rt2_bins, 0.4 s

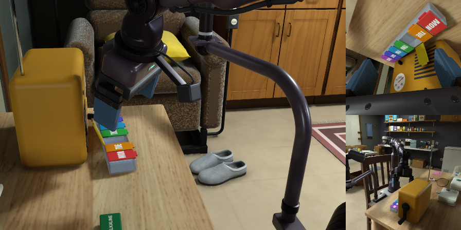R 255 -266 94, 16 -34 -93, 62 76 -17, 94. Camera 292 299 333, -18 -89 -42, -98 19 2

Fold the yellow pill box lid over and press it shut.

0 131 126 117 126 130 128 0
